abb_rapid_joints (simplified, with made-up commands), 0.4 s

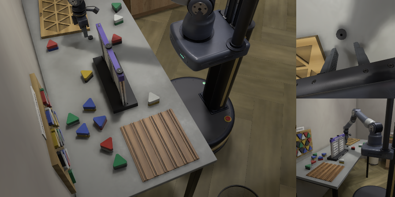R joints 36 72 54 1 55 -37, 539 -347 60, 0 1 -100, 0 100 1, 40. Torso joints 587. Base. Camera 676 913 1167, -21 -53 -82, -93 38 -1
MoveAbsJ [36.1,71.8,53.8,0.6,54.8,-36.6], v10, fine, tool0;
g_MoveTo 39.7;
Set_torso [587.4];
Set_base [0.0,0.0,0.0];

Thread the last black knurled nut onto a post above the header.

MoveAbsJ [36.9,71.5,56.0,0.6,52.8,-37.4], v30, fine, tool0;
